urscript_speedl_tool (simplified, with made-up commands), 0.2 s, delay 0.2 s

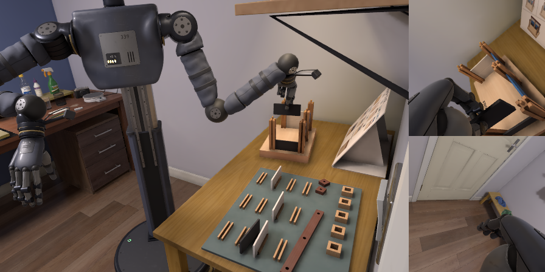R -467 412 640, 0 100 0, 12 0 -99, 96, tips 15 -12 123, 21 106 124, 4 106 125, -13 107 122, -28 104 102. L 311 414 1127, -13 99 6, -41 0 -91, 2, tips 16 -37 124, 24 -54 126, 7 -55 125, -10 -42 59, -22 -41 54. Base. Camera 664, -4 42 91, 100 9 0

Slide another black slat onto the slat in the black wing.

right: speedl(in_tool([0.000, 0.000, 0.000, 0.00, 0.00, 0.00]), a=5)
right: rq_move(0)
right: set_thumb([0.000, 0.000, 0.000])
right: set_index([0.000, 0.000, 0.000])
right: set_middle([0.000, 0.000, 0.000])
right: set_ring([0.000, 0.000, 0.000])
right: set_little([0.000, 0.000, 0.000])
left: speedl(in_tool([0.002, -0.002, 0.008, 0.00, 0.00, 0.00]), a=5)
left: rq_move(255)
left: set_thumb([0.000, 0.000, 0.000])
left: set_index([0.000, 0.000, 0.000])
left: set_middle([0.000, 0.000, 0.000])
left: set_ring([0.000, 0.000, 0.000])
left: set_little([0.000, 0.000, 0.000])
set_base([0.000, 0.000, 0.00])
